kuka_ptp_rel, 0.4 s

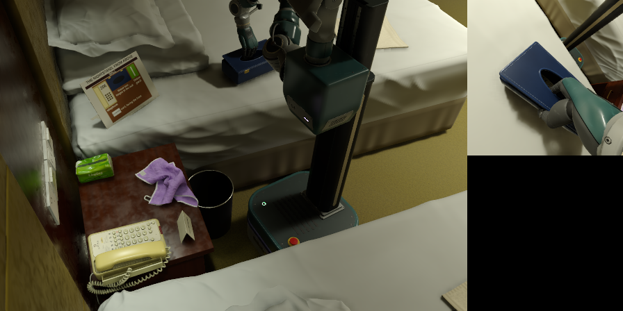R joints 54 138 -112 90 130 -63 -169, -80 -616 125, 6 -35 -94, -14 93 -35, 1, tips 17 36 123, 21 52 122, 2 51 124, -12 50 120, -28 67 109. Torso joints 441. Base. Camera 791 814 1212, -34 -60 -72, -87 49 -1

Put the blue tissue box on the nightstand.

PTP_REL {A1 -1.65, A2 2.51, A3 3.38, A4 0.73, A5 0.39, A6 -3.11, A7 -0.09}
GRIP(0.0)
SET_thumb({thumb_x -0.9, thumb_y 0.9, thumb_z -0.9})
SET_little({little_x -0.1, little_y -1.2, little_z 0.0})
